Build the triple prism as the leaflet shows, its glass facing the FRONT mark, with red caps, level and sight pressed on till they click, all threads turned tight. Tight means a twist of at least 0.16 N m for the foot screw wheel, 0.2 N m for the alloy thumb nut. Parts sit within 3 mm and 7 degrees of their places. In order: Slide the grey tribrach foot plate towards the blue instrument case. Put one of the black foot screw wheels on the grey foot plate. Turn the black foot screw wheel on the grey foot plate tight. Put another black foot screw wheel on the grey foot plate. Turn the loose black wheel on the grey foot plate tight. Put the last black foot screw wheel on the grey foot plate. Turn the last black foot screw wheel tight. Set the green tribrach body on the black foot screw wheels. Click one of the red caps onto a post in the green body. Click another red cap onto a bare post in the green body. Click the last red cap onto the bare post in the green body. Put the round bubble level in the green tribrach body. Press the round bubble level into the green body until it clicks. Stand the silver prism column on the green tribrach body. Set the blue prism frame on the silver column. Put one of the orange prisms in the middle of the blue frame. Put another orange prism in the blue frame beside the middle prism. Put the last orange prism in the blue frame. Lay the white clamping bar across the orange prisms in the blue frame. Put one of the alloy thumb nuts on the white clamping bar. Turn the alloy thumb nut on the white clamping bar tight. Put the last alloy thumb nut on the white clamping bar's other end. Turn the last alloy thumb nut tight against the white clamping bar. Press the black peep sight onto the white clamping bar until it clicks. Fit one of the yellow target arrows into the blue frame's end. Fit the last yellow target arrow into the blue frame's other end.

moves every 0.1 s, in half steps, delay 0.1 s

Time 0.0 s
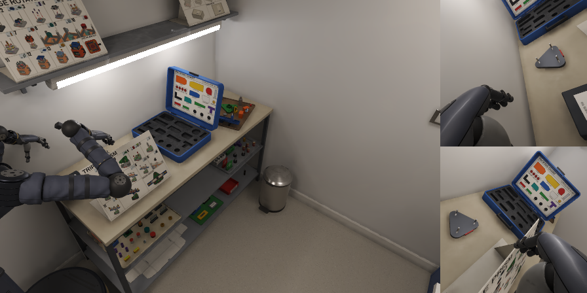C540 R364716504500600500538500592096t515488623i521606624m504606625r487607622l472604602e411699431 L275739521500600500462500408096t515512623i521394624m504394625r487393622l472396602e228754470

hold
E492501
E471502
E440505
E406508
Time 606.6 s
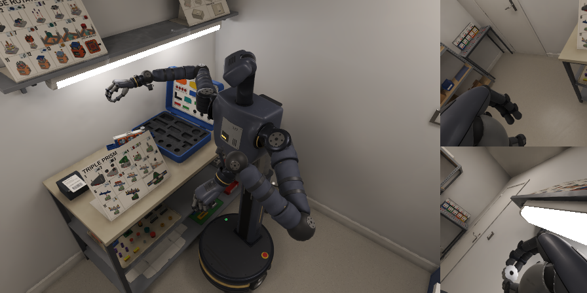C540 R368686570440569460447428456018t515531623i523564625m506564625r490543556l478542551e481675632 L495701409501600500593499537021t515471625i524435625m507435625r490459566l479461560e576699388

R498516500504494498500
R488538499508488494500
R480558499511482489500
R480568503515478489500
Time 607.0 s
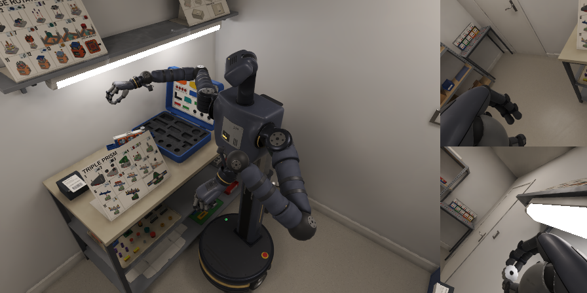C540 R367691570445572459447431450018t515531623i523564625m506564625r490543556l478542551e479678632 L495700410500600500593500537021t515471625i524435625m507435625r490459566l479461560e576699388

R482566505518476491500
R484562505518476493500
R482568501524470495500
R478574497528464494500
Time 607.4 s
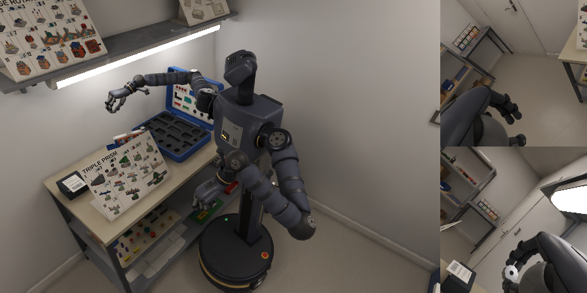C540 R363708571459582461456444429018t515531623i523564625m506564625r490543556l478542551e467684629 L495700410500600500593500537021t515471625i524435625m507435625r490459566l479461560e576699388

R478566495526466497500
R482552497522472497500
R486542497520476497500
R488538497520474497500
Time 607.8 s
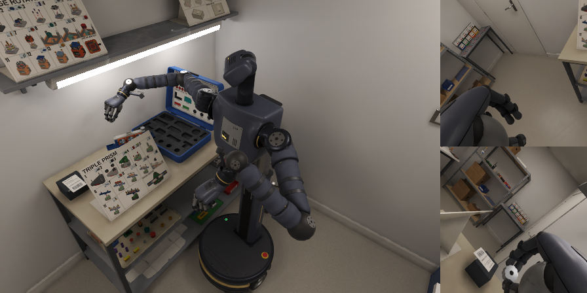C540 R359720571468589466471457414018t515531623i523564625m506564625r490543556l478542551e457683625 L494701410501600500593499537021t515471625i524435625m507435625r490459566l479461560e576699388

R490536495520476497500
R492534494520478497500
R494534496520476495500
R494534498520472493500
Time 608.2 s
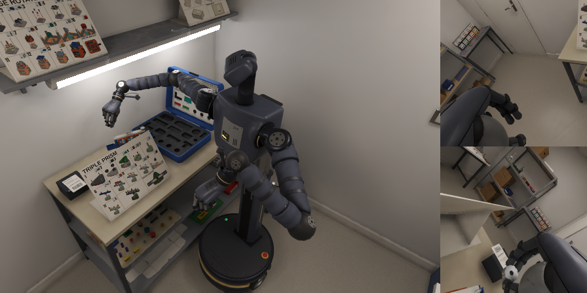C540 R358729570477594475489472405018t515531623i523564625m506564625r490543556l478542551e444679618 L495701410500600500593499537021t515471625i524435625m507435625r490459566l479461560e576699388

R494530496520472493500
R496526496518472491500
R498520496515474489500
R498516496515476489500
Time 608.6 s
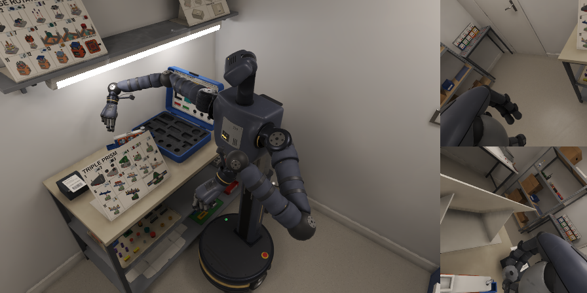C540 R357734570486598483506483402018t515531623i523564625m506564625r490543556l478542551e436677611 L495701410500600500593499537021t515471625i524435625m507435625r490459566l479461560e576699388

R498514496515478489500
R498514498517480489500
R498516498519482489500
R498516496518484491500
